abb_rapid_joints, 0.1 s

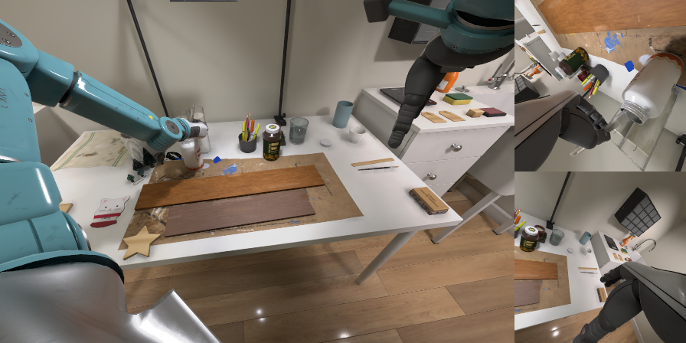R joints 130 6 -85 84 -99 93 -103, 527 35 395, 0 0 -100, 100 0 0, 96, tips 15 -12 123, 21 106 124, 4 106 125. L joints -17 117 -16 108 -11 -43 40, 527 619 197, 43 89 -16, -81 46 37, 1, tips 14 -39 124, 19 -55 125, 4 -55 126. Torso joints 227. Camera 168 50 547, 59 44 -68, 60 -80 0
T_ROB_R: MoveAbsJ [129.5,6.3,-85.2,84.3,-99.2,92.9,-102.6], vmax, fine, tool0;
T_ROB_R: g_MoveTo 96.0;
T_ROB_R: Set_thumb [15.0,-12.0,123.1];
T_ROB_R: Set_index [21.2,105.6,124.3];
T_ROB_R: Set_middle [4.0,106.3,125.3];
T_ROB_L: MoveAbsJ [-16.6,117.4,-16.2,108.0,-10.8,-43.5,39.9], vmax, fine, tool0;
T_ROB_L: g_MoveTo 0.9;
T_ROB_L: Set_thumb [14.1,-39.0,124.2];
T_ROB_L: Set_index [19.2,-54.9,125.1];
T_ROB_L: Set_middle [3.8,-55.0,125.5];
Set_torso [227.4];

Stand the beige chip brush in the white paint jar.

T_ROB_L: MoveAbsJ [-21.1,122.4,-13.8,107.2,-5.0,-42.5,36.9], vmax, fine, tool0;
T_ROB_L: g_MoveTo 0.0;
T_ROB_L: Set_thumb [15.1,-58.0,116.4];
T_ROB_L: Set_index [19.5,-42.2,119.8];
T_ROB_L: Set_middle [4.2,-49.1,122.7];
